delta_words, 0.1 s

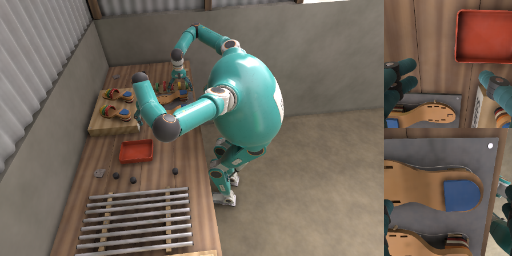R -113 862 1217, 0 100 0, 99 0 13, 126, tips 0 -75 146, 12 74 147, -12 74 147. L -233 756 802, 1 100 0, -100 1 -7, 73, tips 0 46 145, 12 -44 146, -12 -44 147. Base. Camera 956, -3 71 71, 100 4 0

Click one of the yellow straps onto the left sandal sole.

R right 0 close 9t500502499i500495500m500478506 L right 0 close 1t500500500i500500500m500500500 B500500500
